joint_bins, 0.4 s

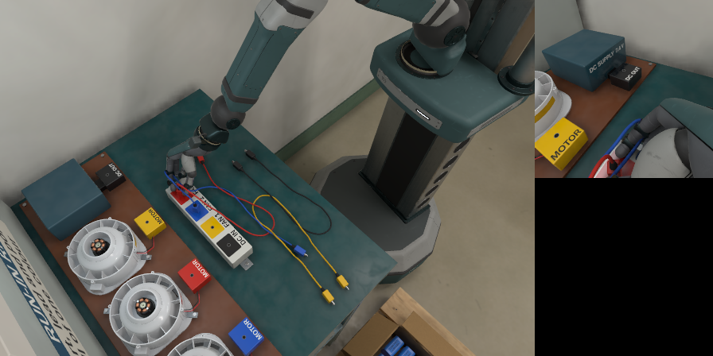R joints 14 50 101 -10 72, 693 -116 55, 49 47 -74, 38 -87 -30, 14, tips 13 27 124, 17 66 125, 7 45 71. Torso joints 652. Camera 793 427 914, -29 -44 -85, -83 56 -1

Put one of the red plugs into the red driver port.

135 100 145 138 128 123 130 121 128 127 136 127 127 127 131 128
